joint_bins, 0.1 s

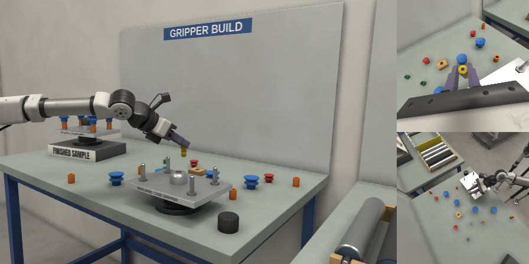R joints -90 96 84 116 118 46 -44, 799 241 153, 84 5 -54, 6 -100 0, 20. Torso joints 578. Base. Camera 388 -599 335, 48 86 -16, 88 -48 2

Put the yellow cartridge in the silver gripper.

122 129 124 138 122 127 132 0 128 128 128 128
